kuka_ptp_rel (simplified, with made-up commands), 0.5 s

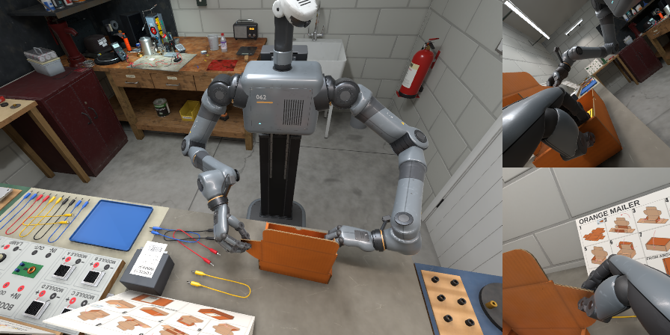R joints 7 34 -28 124 22 -48 82, 564 -67 169, 21 79 -57, 97 -26 0, 0, tips 16 40 123, 24 53 124, 6 54 125, -13 55 120. L joints 19 60 -26 93 130 -73 -87, 474 204 63, -3 -50 -87, 6 86 -50, 4, tips 17 -37 121, 24 -58 125, 6 -59 125, -14 -62 121. Torso joints 721. Base. Camera 907 23 831, -70 -13 -70, -14 99 -4

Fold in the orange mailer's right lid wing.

R: PTP_REL {A1 -2.66, A2 -5.14, A3 -1.11, A4 0.96, A5 -12.42, A6 -3.29, A7 6.27}
R: SET_middle({middle_x 0.0, middle_y -0.8, middle_z -1.2})
L: PTP_REL {A1 -0.04, A2 0.06, A3 0.05, A4 0.07, A5 0.05, A6 -0.01, A7 0.01}
L: GRIP(0.0)
SET_base({forward 0.0, left 0.0, turn_left 0.04})
